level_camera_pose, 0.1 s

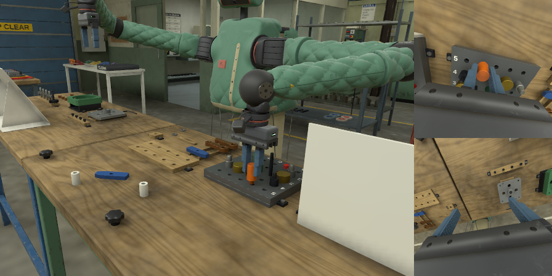R -487 20 1319, 0 100 0, -64 0 77, 110. L 119 313 711, -1 100 0, -69 0 73, 25. Base. Camera 382, 0 31 95, 100 -1 0
R378505580500600500436500577110 L530578428499600500431500573025 B500500500

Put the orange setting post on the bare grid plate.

L530579428499600499431500573000
